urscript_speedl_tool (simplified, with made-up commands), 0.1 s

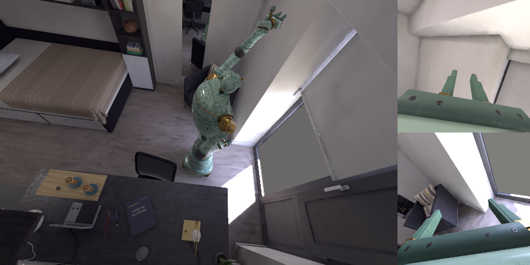R 452 1362 775, 60 37 71, 64 31 -71, 110. L 628 421 1237, 73 -18 66, 67 0 -75, 31. Base. Camera 2445, 9 85 51, 99 -11 0

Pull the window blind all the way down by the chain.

right: speedl(in_tool([0.000, 0.000, 0.000, 0.00, 0.00, 0.00]), a=5)
right: rq_move(0)
left: speedl(in_tool([0.000, 0.000, 0.000, 0.00, 0.00, 0.00]), a=5)
left: rq_move(182)
set_base([0.115, -0.063, 0.02])
